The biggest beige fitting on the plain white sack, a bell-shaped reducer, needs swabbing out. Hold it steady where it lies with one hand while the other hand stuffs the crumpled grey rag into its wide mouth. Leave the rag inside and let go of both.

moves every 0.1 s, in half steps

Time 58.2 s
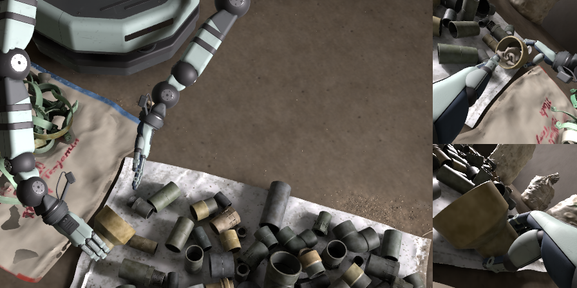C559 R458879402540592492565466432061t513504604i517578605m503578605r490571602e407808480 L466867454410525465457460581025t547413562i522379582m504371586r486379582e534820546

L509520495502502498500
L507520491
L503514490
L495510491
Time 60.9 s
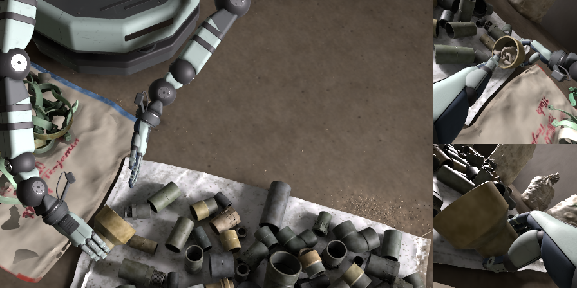C559 R458879402540592493565466432061t513505604i518578606m503578605r490571602e407808480 L464865454410527466457459581025t547413562i522379582m504371586r486379582e534819545

hold
hold
R500498502t500514499i500490500m500494500 L510486511
Rt501500500i500499500m500499500 L518474526
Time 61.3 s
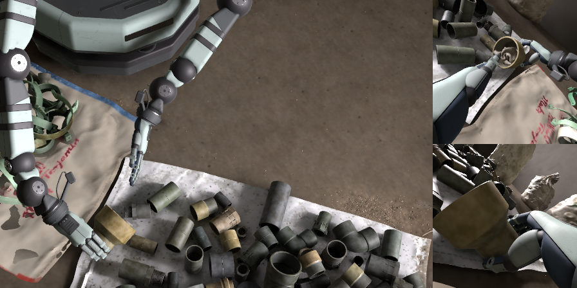C559 R458879402540592493565466432062t513504604i518578605m503578605r490571602e407808480 L465863456410527466457459581025t547413562i522379582m504371586r486379582e536819546

Rt500499500i500501500m500501500r500501500 L528460538
L533450550
Rt500501500i500501500m500501500r500502500 L540442555
Rt500501500i500501500m500502500r500502500 L541442559e567478545
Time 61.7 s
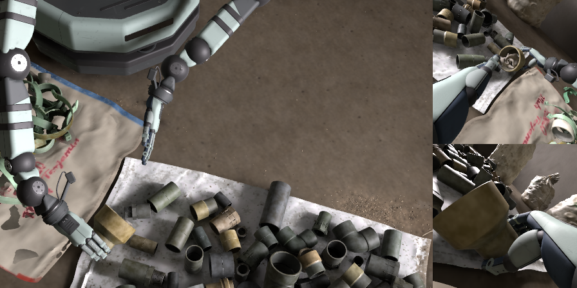C559 R458879403540592493565466432065t513502604i518579605m503579605r490572602e407809480 L471854465410527465457459580025t547413562i522379582m504371586r486379582e549814552

Rt500496500i500505500m500505500r500506500 L538446553
Rt500489500i500506500m500508500r500511500 L533452548
Rt500487499i500508499m500509500r500514500 L526462539
R498494500m500506500r500509500 L518472528
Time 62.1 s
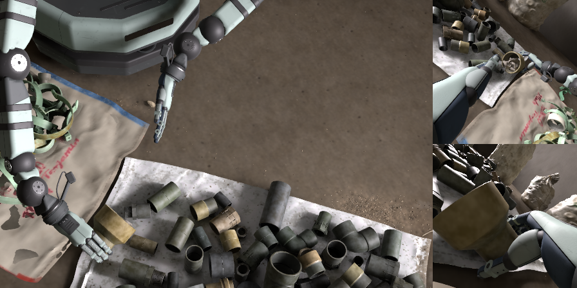C559 R458879403540592493565466432081t513490603i518588605m503588606r490586602e407809480 L479844476410527465457459581025t547413562i522379582m504371586r486379582e560810560

R494482501t500497499r500507500 L510484513
R488468502
R484456502
R482454505
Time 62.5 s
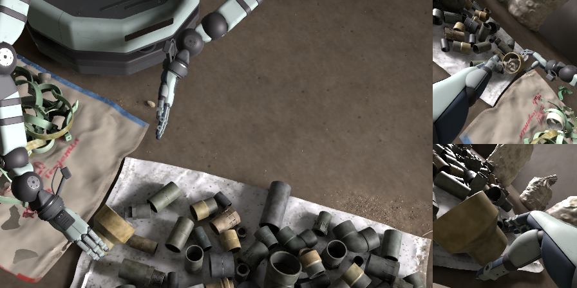C559 R455872403540592492565466432081t513489603i518589604m503590606r490590602e401801478 L480843477410527466457459581025t547413562i522379582m504371586r486379582e562808562

R479450507
R477444507
R473430506
R469422507
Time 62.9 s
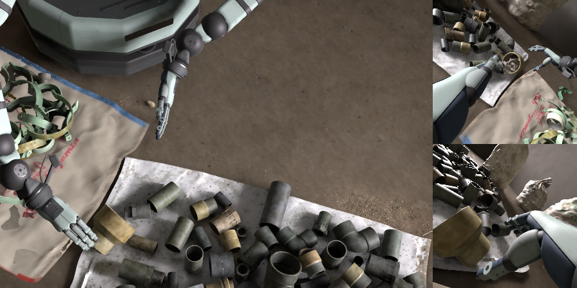C559 R450860404539592492565466432081t513489603i518589604m503590606r490590602e391789477 L480843477410526466457459581025t547413562i522379582m504371586r486379582e562808562

R467422507
R471428508
R477442505
R484458504
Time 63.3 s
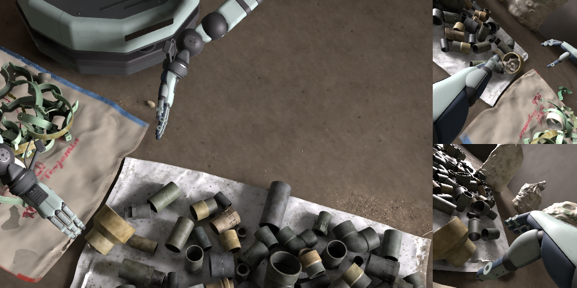C559 R444846405539592492565466432081t513489603i518589604m503590606r490590602e382778480 L480843477410526466457459581025t547413562i522379582m504371586r486379582e562808562

R492478503
hold
hold
hold
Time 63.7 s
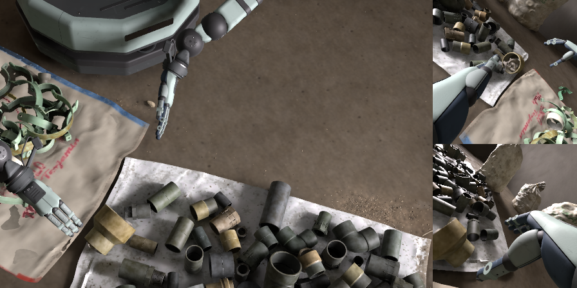C559 R443845405539592493565466432081t513489603i518589604m503590606r490590602e380776481 L480843477410527466457459581025t547413562i522379582m504371586r486379582e562808562

hold
hold
hold
hold
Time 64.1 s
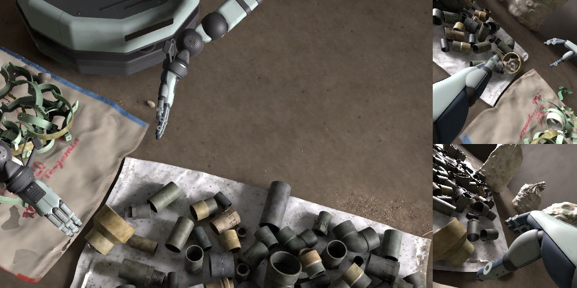C559 R443845405539592493565466432081t513489603i518589604m503590606r490590602e380776481 L480843477410527466457459581025t547413562i522379582m504371586r486379582e562808562

hold
hold
hold
hold
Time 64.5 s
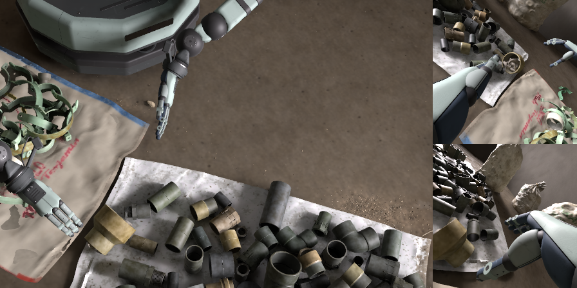C559 R443845405539592493565466432081t513489603i518589604m503590606r490590602e380776481 L480843477410527466457459581025t547413562i522379582m504371586r486379582e562808562

done
